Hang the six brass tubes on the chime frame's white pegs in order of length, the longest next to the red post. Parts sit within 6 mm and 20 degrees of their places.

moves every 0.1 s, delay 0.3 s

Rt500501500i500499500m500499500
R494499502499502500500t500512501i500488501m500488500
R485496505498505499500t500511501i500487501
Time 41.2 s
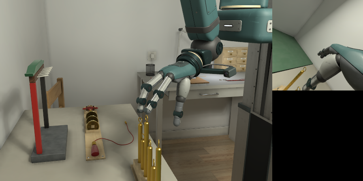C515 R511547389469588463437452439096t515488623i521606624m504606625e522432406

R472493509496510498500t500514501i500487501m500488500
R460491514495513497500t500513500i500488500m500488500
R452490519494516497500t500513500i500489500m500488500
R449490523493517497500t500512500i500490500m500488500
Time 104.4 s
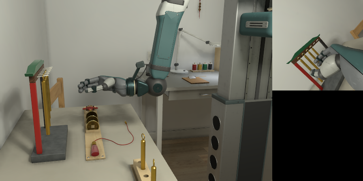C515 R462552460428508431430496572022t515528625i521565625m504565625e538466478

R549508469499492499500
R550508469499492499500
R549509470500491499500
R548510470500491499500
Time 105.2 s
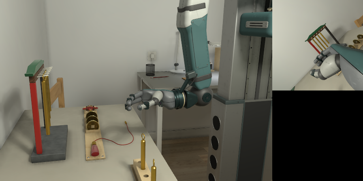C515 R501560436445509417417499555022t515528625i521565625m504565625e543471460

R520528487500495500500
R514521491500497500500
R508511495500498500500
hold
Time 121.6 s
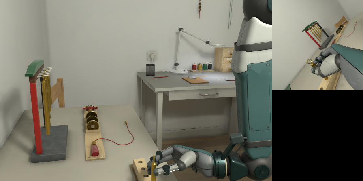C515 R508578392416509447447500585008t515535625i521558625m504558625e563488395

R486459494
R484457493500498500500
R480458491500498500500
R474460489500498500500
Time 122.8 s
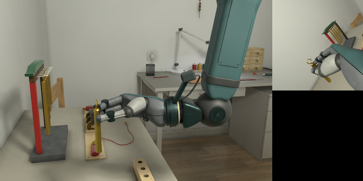C515 R473545378421508439439500579008t515535625i521558625m504558625e560460387

R481500494
R492501498
hold
hold
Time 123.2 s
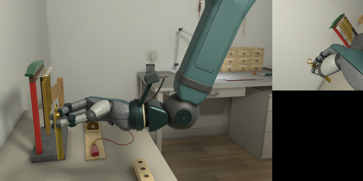C515 R459545373423509437437501578008t515535625i521558625m504558625e560465385

hold
Rt500509497m501497499
hold
B496500500
B488500500
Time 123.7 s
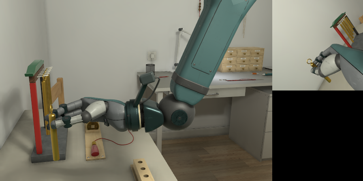C515 R459545373423509437437501578008t515535625i521558625m504558625e559465385

B478500500
R500500502500500500500 B469500500
B460500500
B452500500
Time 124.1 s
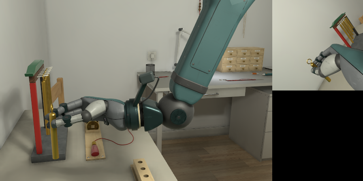C515 R458545377423509437437501578008t515536624i521558625m504559625e559465389

B446500500
B440500500
B435500500
B430500500
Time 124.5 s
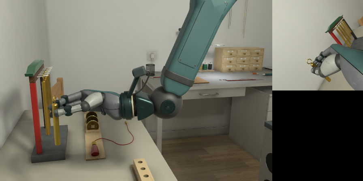C515 R454545395423509437437500578008t515536624i521558625m504559625e555465407

B428500500
B426500500
B425500501
B425500501
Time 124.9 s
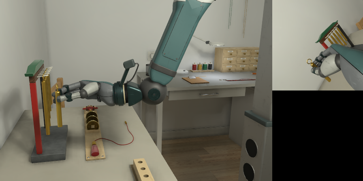C515 R448545423423509437437500578008t515536624i521558625m504559625e549465435

B428500500
B432500500
B436500500
B441500500
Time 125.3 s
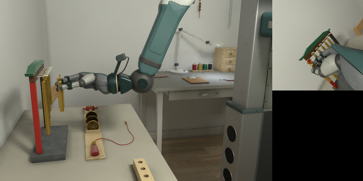C515 R442545452423509437437501577008t515536624i521558625m504559625e542465464

B447500500
B454500500
B461500500
B471500500
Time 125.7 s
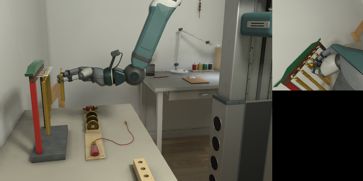C515 R436545476423509437437501577008t515536624i521558625m504559625e537465488

B480500500
B489500500
hold
hold
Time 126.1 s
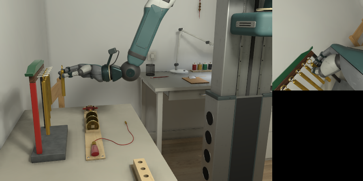C515 R434545489423509437437501577008t515536624i521558625m504559625e534465501

hold
R492500499499500501500
R484501499498500502500
R481502498
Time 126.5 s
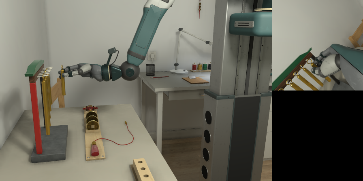C515 R433545490423509437437500577008t515536624i521558625m504559625e534465502

R483501498499500501500t502509497m500497499
R486500498
R489501498
R490502499
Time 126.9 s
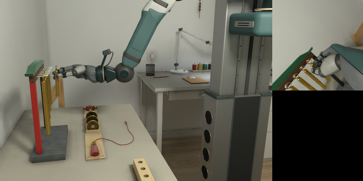C515 R427545489423506437437501577008t515536624i521558625m504559625e534471502

R492503499
R495501500
hold
R500500500
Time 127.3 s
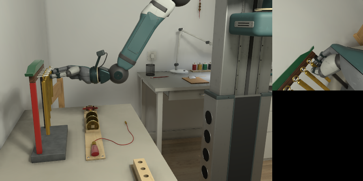C515 R422546488423506436436501577008t515536624i521558625m504559625e534476502

hold
R500500500500500500500
R501500500
R501501500t500506498i500496498m500498499
Rt500502500i500499500m500499500
Rt500499500i500501500m500501500
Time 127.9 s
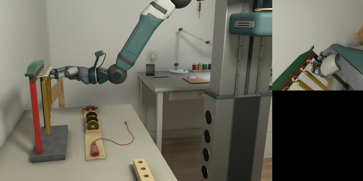C515 R422546488423506436436501577008t515536624i521558625m504559625e535476502

Rt500497500i500503500m500503500
Ri500503500m500503500
hold
hold
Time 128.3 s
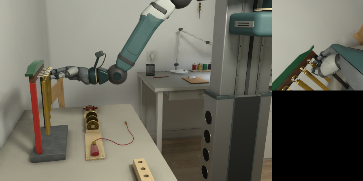C515 R422547488423506436436501577010t515534625i521559626m504559626e535477502

Rt500499500
R501500500
R505500504
R510500509500501500500
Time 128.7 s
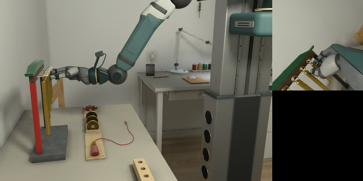C515 R422547488423506436436501577014t515532624i522562626m504562626e535477502

R516501512500502500500
R520501511t500494500i500506500m500506500
R530502510500501500500t500484500i500516500m500516500
R539503509500501500500
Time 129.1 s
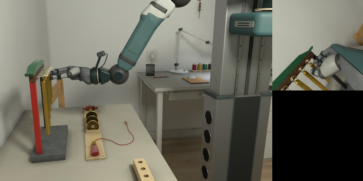C515 R425547490422506437437501578015t515532624i522562626m504562626e534474503

R544504509500501500500
R544504508500501500500
R536503506
R527503504500501501500
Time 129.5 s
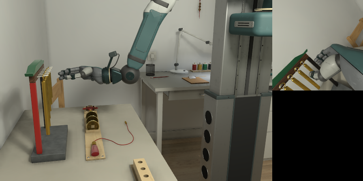C515 R438548495421506439439501579043t515518624i522576626m504576626e534466505

R514502502
R505501500
hold
hold
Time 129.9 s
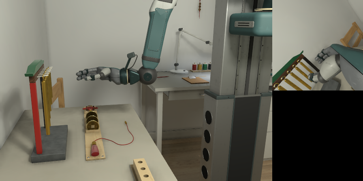C515 R451549497420506440440500580047t515516624i522578626m504578626e534464506

hold
hold
hold
hold
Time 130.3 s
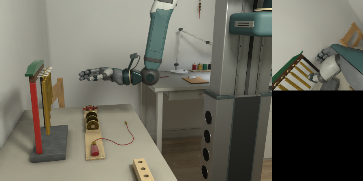C515 R452549497420506440440500580047t515516624i522578626m504578626e534464506

hold
hold
hold
hold
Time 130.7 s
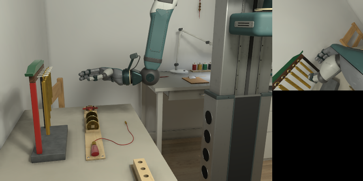C515 R452549497420506440440500580047t515516624i522578626m504578626e534464506

done
